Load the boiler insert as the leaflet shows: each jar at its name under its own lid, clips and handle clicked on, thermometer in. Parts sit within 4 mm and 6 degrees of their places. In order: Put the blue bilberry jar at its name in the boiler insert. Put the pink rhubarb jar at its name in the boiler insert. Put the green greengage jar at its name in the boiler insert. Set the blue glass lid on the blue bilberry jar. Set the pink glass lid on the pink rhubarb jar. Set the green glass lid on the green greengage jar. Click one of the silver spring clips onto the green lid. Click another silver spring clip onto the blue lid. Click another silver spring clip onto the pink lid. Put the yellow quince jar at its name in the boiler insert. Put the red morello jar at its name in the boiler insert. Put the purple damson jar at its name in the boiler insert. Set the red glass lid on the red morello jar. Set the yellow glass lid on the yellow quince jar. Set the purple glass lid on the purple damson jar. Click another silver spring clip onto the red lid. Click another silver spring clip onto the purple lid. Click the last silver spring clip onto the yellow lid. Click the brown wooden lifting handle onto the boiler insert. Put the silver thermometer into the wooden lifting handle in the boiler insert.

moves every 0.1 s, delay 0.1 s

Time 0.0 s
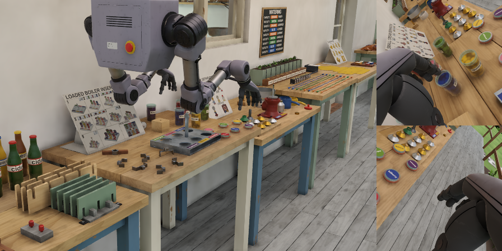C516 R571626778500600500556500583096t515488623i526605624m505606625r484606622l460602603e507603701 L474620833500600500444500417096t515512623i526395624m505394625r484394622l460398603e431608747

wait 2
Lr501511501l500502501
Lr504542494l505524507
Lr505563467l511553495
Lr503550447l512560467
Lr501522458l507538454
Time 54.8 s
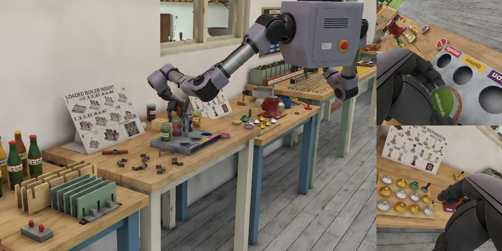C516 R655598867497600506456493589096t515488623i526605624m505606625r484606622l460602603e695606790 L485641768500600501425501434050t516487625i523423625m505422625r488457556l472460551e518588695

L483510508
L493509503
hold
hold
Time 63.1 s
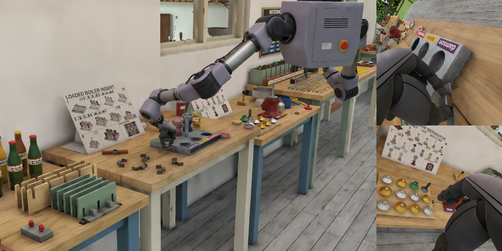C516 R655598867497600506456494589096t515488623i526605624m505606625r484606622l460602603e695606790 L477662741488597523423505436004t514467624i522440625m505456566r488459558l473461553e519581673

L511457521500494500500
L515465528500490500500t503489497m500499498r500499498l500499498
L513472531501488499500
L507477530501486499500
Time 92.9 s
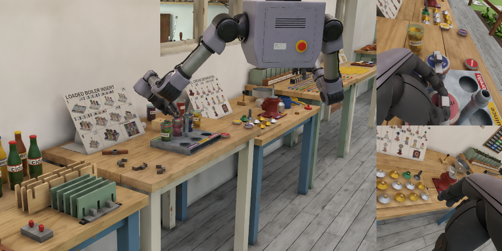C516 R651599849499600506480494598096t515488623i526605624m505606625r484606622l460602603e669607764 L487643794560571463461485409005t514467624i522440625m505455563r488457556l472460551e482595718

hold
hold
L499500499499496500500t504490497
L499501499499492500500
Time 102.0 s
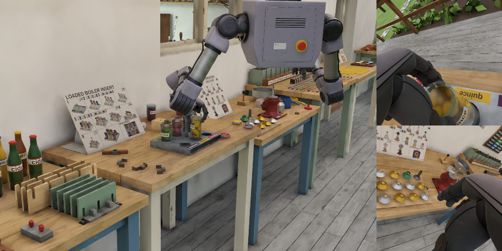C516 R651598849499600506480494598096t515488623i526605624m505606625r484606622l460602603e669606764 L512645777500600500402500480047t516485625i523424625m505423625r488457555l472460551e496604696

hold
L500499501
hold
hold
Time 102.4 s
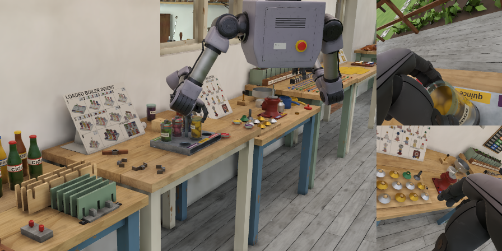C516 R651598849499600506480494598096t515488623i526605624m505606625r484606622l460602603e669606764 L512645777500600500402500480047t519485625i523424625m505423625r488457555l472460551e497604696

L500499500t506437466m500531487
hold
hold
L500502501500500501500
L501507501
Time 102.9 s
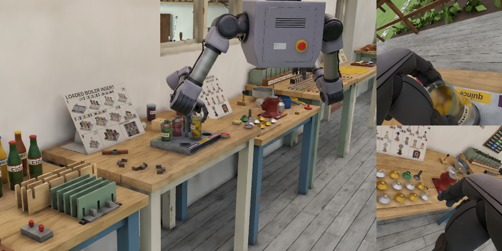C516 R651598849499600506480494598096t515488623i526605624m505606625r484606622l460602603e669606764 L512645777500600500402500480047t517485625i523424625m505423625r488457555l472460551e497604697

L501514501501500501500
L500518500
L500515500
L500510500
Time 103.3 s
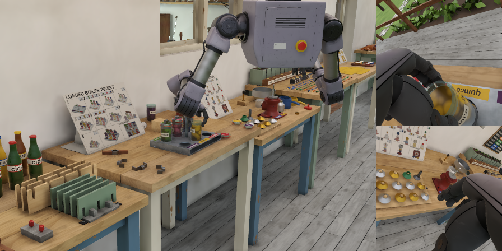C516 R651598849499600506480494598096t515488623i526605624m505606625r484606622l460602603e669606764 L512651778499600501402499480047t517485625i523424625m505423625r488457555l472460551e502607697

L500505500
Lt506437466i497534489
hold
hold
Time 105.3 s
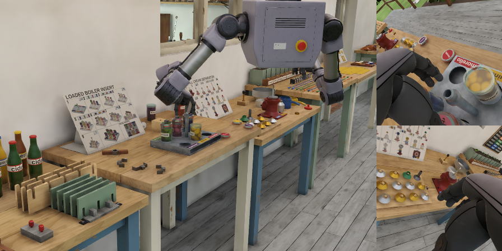C516 R651599849498600506480494598096t515488623i526605624m505606625r484606622l460602603e669606764 L495637789499600499418499443074t515497624i525408626m505408625r489460565l473462559e481593697

L480501534501481501500
L484501537500481501500
L488502539500481500500
L490504537501482501500
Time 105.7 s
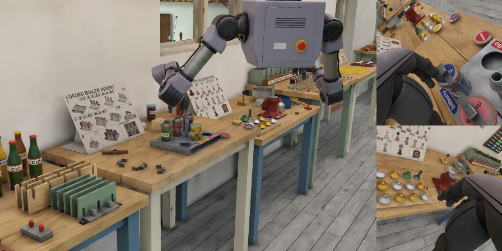C516 R651598849499600506480494598096t515488623i526605624m505606625r484606622l460602603e669606764 L486638803500600499437499422071t515496624i524410626m505410625r489460566l473462559e486598708

L493508529501485501500
L496511519500489501500
L498508509500494501500
hold
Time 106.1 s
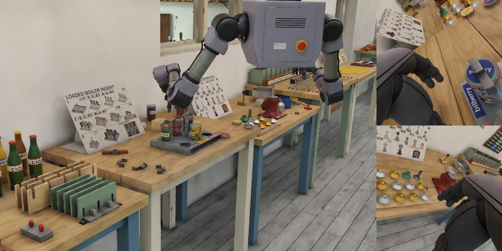C516 R651598849499600506480494598096t515488623i526605624m505606625r484606622l460602603e669606764 L482641817500600500458500409071t515496624i524410626m505410625r489460566l473462559e495604720

hold
hold
B501499500
B505496500
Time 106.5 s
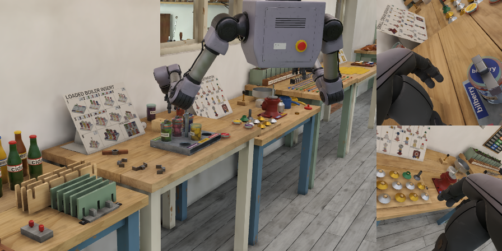C516 R651598849499600506480494598096t515488623i526605624m505606625r484606622l460602603e669606764 L482641817499600500458500409071t515496624i524410626m505410625r489460566l473462559e495604720

B513492500
B523486500
B532481500
B540476500
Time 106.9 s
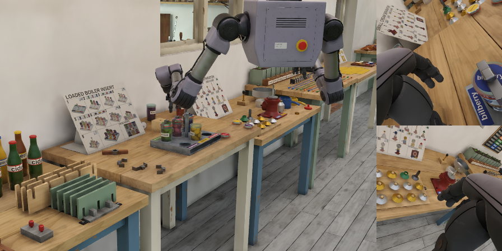C516 R653599854499600506480494598096t515488623i526605624m505606625r484606622l460602603e672606770 L484641822499600500458500409071t515496624i524410626m505410625r489460566l473462559e498604726

B547471500
B551469501
B554467501
B556466500
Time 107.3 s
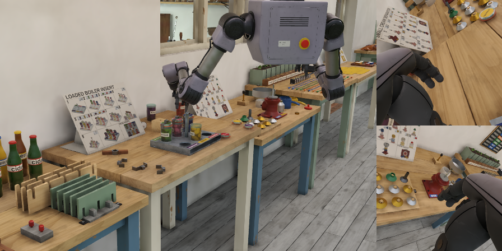C516 R661598876499600506480494598096t515488623i526605624m505606625r484606622l460602603e679606791 L492641844499600500458500409071t515496624i524410626m505410625r489460566l473462559e506604747

B556466500
B554467500
B551469500
B545472500
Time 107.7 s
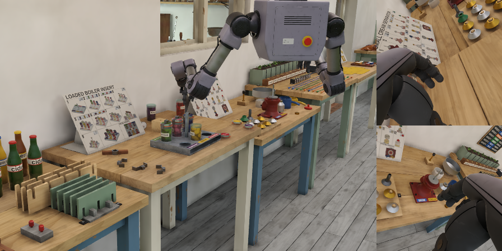C516 R672598907499600506480493598096t515488623i526605624m505606625r484606622l460602603e691606824 L503641875499600500458500409071t515496624i524410626m505410625r489460566l473462559e518604780

B539476500
B531481500
B523487500
B514492500
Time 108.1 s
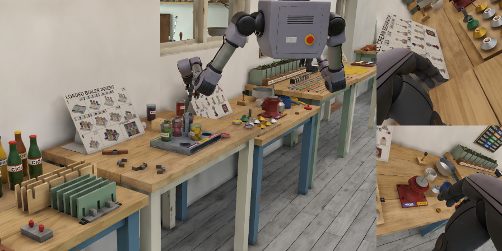C516 R678598923499600506480494598096t515488623i526605624m505606625r484606622l460602603e696606838 L509641891499600500458500409071t515496624i524410626m505410625r489460566l473462559e523604794

hold
hold
hold
hold
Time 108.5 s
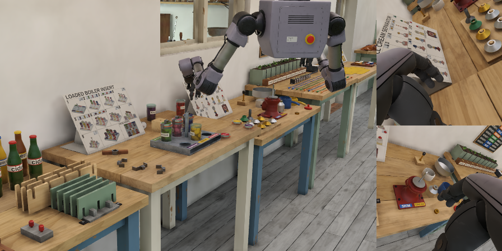C516 R679599926498600506480494598096t515488623i526605624m505606625r484606622l460602603e698606841 L510641894499600500458499409071t515496624i524410626m505410625r489460566l473462559e524604797

hold
hold
L491501511500492500500
L483503523500485500500
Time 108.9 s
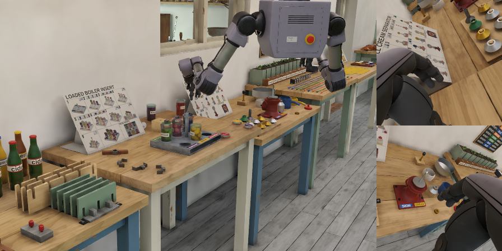C516 R679598926499600506480494598096t515488623i526605624m505606625r484606622l460602603e698606841 L510641894499600500458500409071t515496624i524410626m505410625r489460566l473462559e524604797

L481503527500483500500
L480503526500482500500
L479503526501481500500
L479503527501482501500
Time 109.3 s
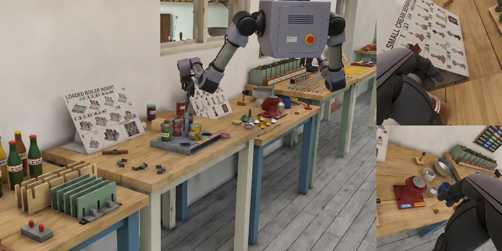C516 R679598926499600506480494598096t515488623i526605624m505606625r484606622l460602603e698606841 L501643906500600499485500401071t515496624i524410626m505410625r489460566l473462559e528603810

L479503528500482501500
L480502527500482501500
L483502522500484501500
L488502516500489501500
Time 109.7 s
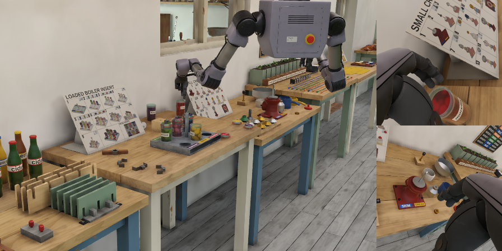C516 R679598926499600506480493598096t515488623i526605624m505606625r484606622l460602603e698606841 L494644916500600500509500400071t515496624i524410626m505410625r489460566l473462559e530601820

L494501509501494501500
hold
hold
L500500500500500500500
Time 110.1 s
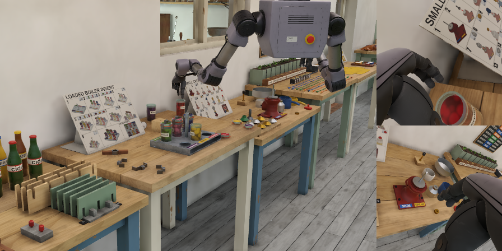C516 R679598926499600506480494598096t515488623i526605624m505606625r484606622l460602603e698606841 L490644921500600500519500402071t515496624i524410626m505410625r489460566l473462559e532599825

L499503500t500498500i500501500m500502500
L498518500t500494500i500504500m500505500
L498531500m500505500
L500527500t500495500i500504500m500505500
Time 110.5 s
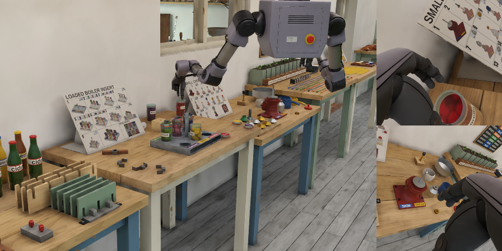C516 R679598926499600506480494598096t515488623i526605624m505606625r484606622l460602603e698606841 L490648921500600500519500402067t515494624i524412626m505412625r489460566l473462559e532599826

L500514501t500495500i500504500m500505500
L499505501t500495500i500504500m500505500
Lt500496500i500504500m500505500
Lt500501500i500505500m500505500
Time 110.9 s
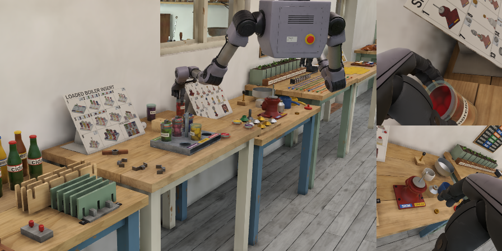C516 R679598926499600506480494598096t515488623i526605624m505606625r484606622l460602603e698606841 L490656921500600500519500402054t515488624i524417626m505419625r489460566l473462559e533598827

L500500500i500505500m500501500
Li500505500
Lt500499500i500501500m500501500
Lt502474496i499512498m500513497r500500499l500500499
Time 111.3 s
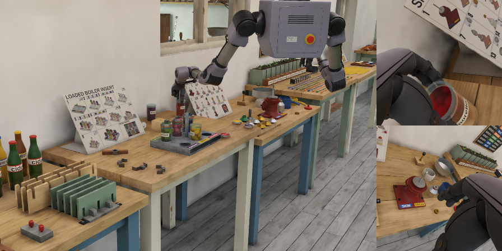C516 R679598926499600506480494598096t515488623i526605624m505606625r484606622l460602603e698606841 L490655921500600500520500402053t515489624i523422626m505420626r489460566l473462559e533598827

Lt504451484i498524494m500524492r500500497l500500497
Lt507439470i497534489m500532486
L500499500r500500497
L500493500t509439468i497535488m500534485r500500497l500500498
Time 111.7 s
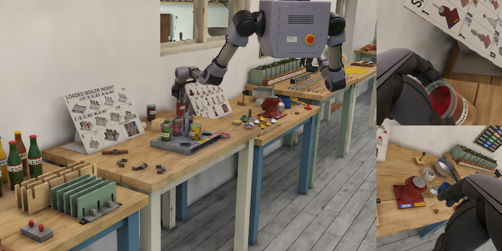C516 R679598926499600506480494598096t515488623i526605624m505606625r484606622l460602603e698606841 L490656921500600500520500402047t513484624i523423625m505422625r489460563l473462557e533598827

L500486498500499500500m500535485l500500498
L503481486500494500500r500500497l500500498
L508480471500488500500t512438467l500499498
L512485459500484500500r500499497l500499498
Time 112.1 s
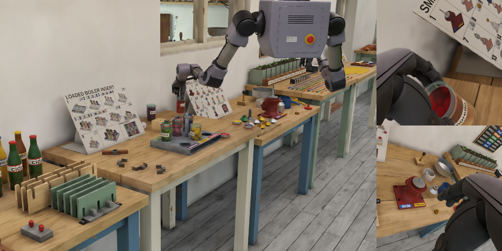C516 R679598927498600506480494598096t515488623i526605624m505606625r484606622l460602603e698606841 L491650916500600500526500403047t512485624i523424625m505423625r489460560l473462554e533601823

L514488453500482500500
L514492450499481500500m500533486r500499498l500499498
L514494450499481500500
L514495451500482500500
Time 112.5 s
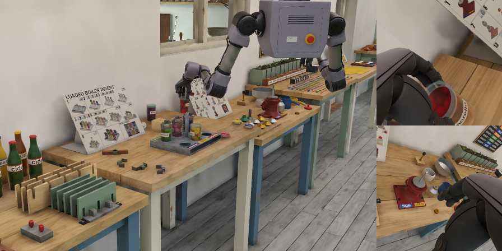C516 R679598926498600506480494598096t515488623i526605624m505606625r484606622l460602603e698606841 L497645896500600500551500414047t512485624i523424625m505423625r488459557l473461552e537609802

L514496451500483500500t512438466r500499499l500499499
L514497450499482500500
L514497451499482499500
L514497451500482499500
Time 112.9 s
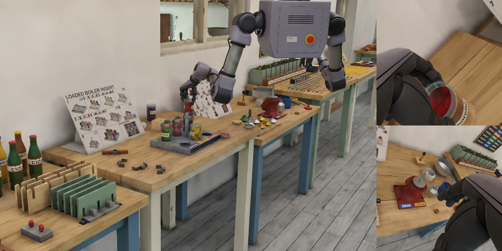C516 R679598926498600506480494598096t515488623i526605624m505606625r484606622l460602603e698606841 L503644874500600500572500431047t513486625i523424625m505423625r488458556l472460551e542612782

L514497452500482500500
L515497450499482500500
L515497450499482500500
L513496451499482500500
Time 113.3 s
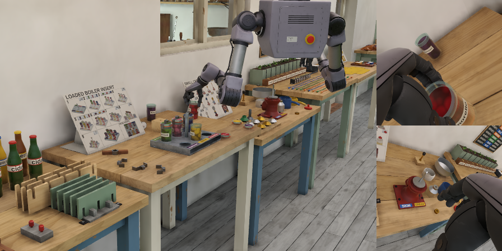C516 R679598926498600506480494598096t515488623i526605624m505606625r484606622l460602603e698606841 L511642850500600501590500456047t513486625i523424625m505423625r488458556l472460551e553610761

L514497450499481500500
L514497450499481500500
L515498450499482500500
L514498451499483500500t512438466r500499500
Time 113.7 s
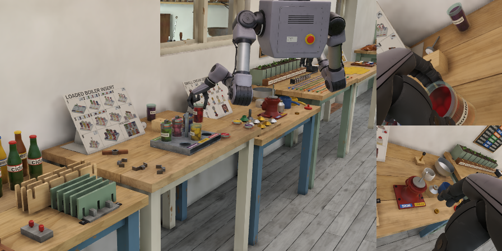C516 R679598926499600506480494598096t515488623i526605624m505606625r484606622l460602603e698606841 L516641830500600500598500479047t513486625i523424625m505423625r488458556l472460551e562607749

L514499451499483500500
L514500451500482500500
L514503452500482500500
L511507461499485500500
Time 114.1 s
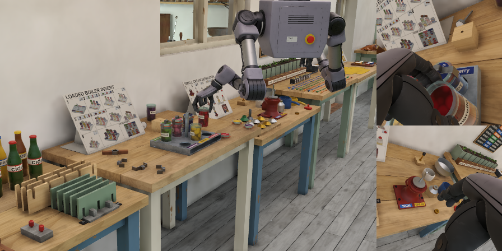C516 R679598926498600506480494598096t515488623i526605624m505606625r484606622l460602603e698606841 L522641809499600500600500506047t518486625i523424625m505424625r488457556l472460551e574597735

L508509474499489500500
L504506487500494500500
hold
hold
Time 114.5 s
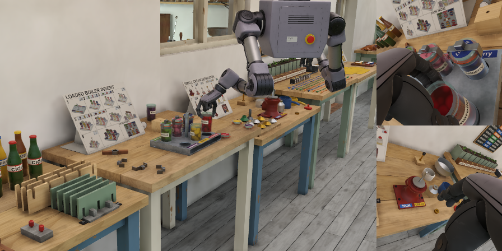C516 R679598926499600506480494598096t515488623i526605624m505606625r484606622l460602603e698606841 L525644799499600500598501520047t518486625i523424625m505424625r488457556l472460551e581590728

hold
Lt506437466m500531487
hold
L499499500
hold
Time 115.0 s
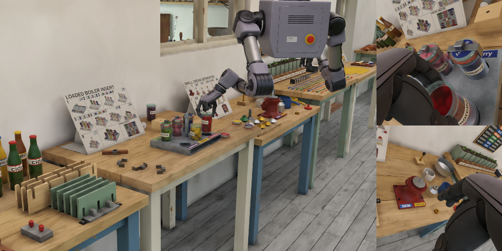C516 R679598926499600506480494598096t515488623i526605624m505606625r484606622l460602603e698606841 L525644799499600500598501520047t516486625i523424625m505424625r488457556l472460551e580591728

hold
hold
L499504499499500498500
L498509498
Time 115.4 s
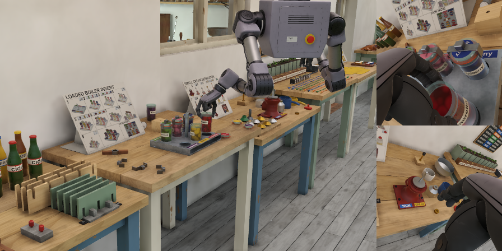C516 R679598926499600506480494598096t515488623i526605624m505606625r484606622l460602603e698606841 L525644799500600500598500520047t516486625i523424625m505424625r488457556l472460551e580591728

L498515499499500499500
L500519500
L501516500
L500510500
